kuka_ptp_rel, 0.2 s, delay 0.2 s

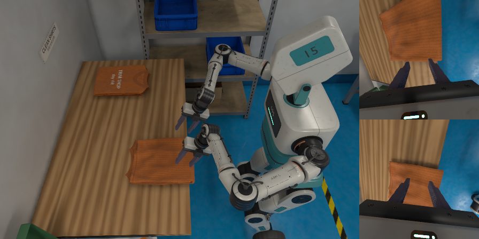R joints 93 34 -94 109 67 -80 -13, 524 -116 912, 42 0 -91, -91 0 -42, 60. L joints 93 29 -94 106 67 -82 -10, 523 85 912, 42 0 -91, -91 0 -42, 60. Torso joints 326. Base. Camera 532 798 2071, 1 -64 -76, -100 1 -2

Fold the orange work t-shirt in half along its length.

R: PTP_REL {A1 0.05, A2 0.06, A3 0.02, A4 0.20, A5 -0.02, A6 -0.07, A7 0.13}
L: PTP_REL {A1 0.06, A2 0.04, A3 0.02, A4 0.20, A5 -0.02, A6 -0.08, A7 0.13}
SET_base({forward -2.1, left 0.0, turn_left 0.00})
